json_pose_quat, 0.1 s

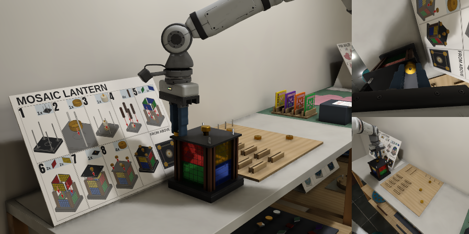R 639 332 155, 0 0 -100, 91 -40 0, 22. Camera 119 1107 423, 55 -80 -24, -83 -56 -2
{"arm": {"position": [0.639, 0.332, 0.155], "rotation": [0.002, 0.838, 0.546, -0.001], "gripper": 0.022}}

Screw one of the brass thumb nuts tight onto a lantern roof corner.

{"arm": {"position": [0.639, 0.332, 0.154], "gripper": 0.038}}
